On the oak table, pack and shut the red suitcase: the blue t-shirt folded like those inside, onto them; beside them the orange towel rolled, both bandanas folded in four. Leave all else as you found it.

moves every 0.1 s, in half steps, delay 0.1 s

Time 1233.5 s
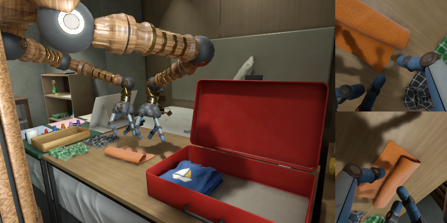C514 R464596522480596483427473437040t500470679i644500659m500530679r354500658e526490449 L426595547480596483427474437041t500530679i646500658m500470679r354500657e343491573

R500498498500500500500e498494504
Re498494504
L498498496
R498498494502500498500 L496498494
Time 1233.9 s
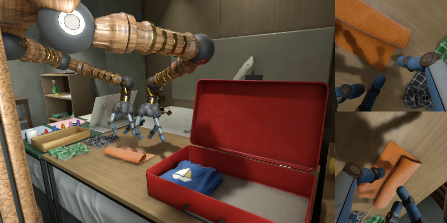C514 R464595522480596482427473437040t500470679i644500659m500530679r354500658e526489449 L426595547481597483427474437041t500530679i646500658m500470679r354500657e342491573

R496498490504500496500 L494498490502500498500
R493498484504500494500 L493500486506500494500
R487498477506500492500 L489500479508500490500
R483500471511500488500 L483500473511500488500
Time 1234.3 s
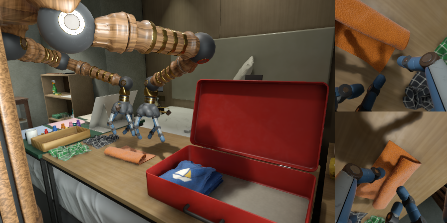C514 R463595520483597485426478436040t500470679i644500659m500530679r354500658e527486448 L424596545483598486426478436041t500530679i646500658m500470679r354500657e339491572

R479502467513500487500 L481502469513500487500e470496499
R479502467513500485500 L481504467513500485500e468494499
R481504469513500485500 L481504469513500485500e466502496
R481506469513500485500 L481504469513500485500
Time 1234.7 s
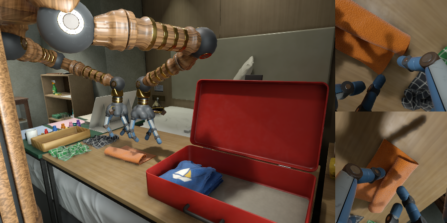C514 R459596514494600494425492435040t500470679i644500659m500530679r354500658e527482448 L421597539494600495425492435041t500530679i646500658m500470679r354500657e331490572

R481508469515500485500 L481506471513498485500
R481508471515500485500 L483508471513500485500
R483508471513500485500e487496517 L483508471513500485500
R483510473513498485500e485494521 L485508473515500485500
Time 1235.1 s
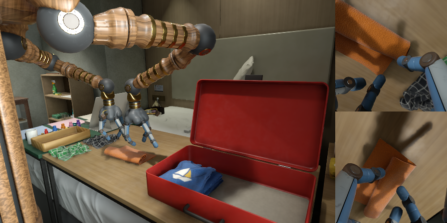C514 R456598508506600505424508435040t500470679i644500659m500530679r354500658e526480450 L417598533506600505425507435041t500530679i646500658m500470679r354500657e323494570

R485510473513498485500e483502521 L485510475515500485500
R485510475513500485500 L485510475513500485500
R485510475513500485500 L485510475513500485500
R485512473513500485500 L485512475513500485500
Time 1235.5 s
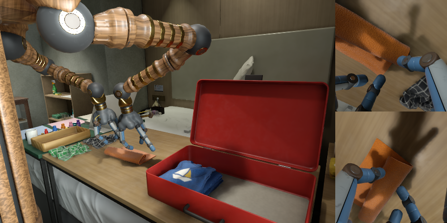C514 R453601503517597515426522436040t500470679i644500659m500530679r354500658e522481455 L414601529517597515427523436041t500530679i646500658m500470679r354500657e316500567

R485514473513500485500 L485512475515500485500e475534485
R485516477513500485500 L485516475515500485500
R485518479513500485500 L489518477513500485500
R489520481515500483500 L491520482513500485500
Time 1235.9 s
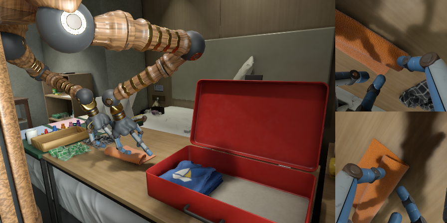C514 R450604499528593524430537439040t500470679i644500659m500530679r354500658e517487460 L412604524528593524430537439041t500530679i646500658m500470679r354500657e309509563

R491522484515500483500 L491522486515500485500
R494528490511500486500 L494526490511500488500
R500532498506500492500 L500530496506500494500
R504532502 L502530502e502516494
